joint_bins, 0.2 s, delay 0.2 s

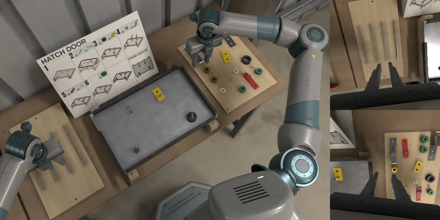R joints 94 51 -88 103 -86 94 -118, 599 -309 112, -1 0 -100, -18 -98 0, 46. L joints 96 65 -86 116 -84 97 -128, 518 370 136, 0 0 -100, 0 -100 0, 26. Torso joints 668. Base. Camera 139 155 1169, 31 -20 -93, -53 -85 0

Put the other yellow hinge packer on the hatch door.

121 140 128 117 123 122 112 97 128 128 128 128 128 128 128 51 128 128 128 128
